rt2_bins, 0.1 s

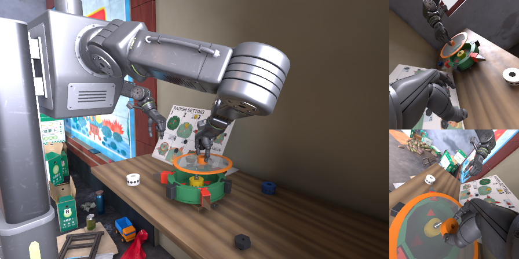R 360 -211 151, 0 -1 -100, 28 96 -1, 19, tips 13 18 104, 12 60 105, 6 38 52, -9 35 47, -18 35 43. L 401 97 161, 0 0 -100, -16 99 0, 33, tips 13 -8 104, 13 -70 105, 5 -36 62, -8 -34 55, -18 -33 50. Base. Camera -192 -699 407, 71 67 -21, 69 -72 2

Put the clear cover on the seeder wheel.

0 127 130 124 128 129 129 244 128 128 128 128 128 128 128 128 128 128 128 128 128 128 128 128 128 128 128 128 128 152 128 128 128 128 128 128 128 128 128 128 128 128 128 128 128 128 128 128
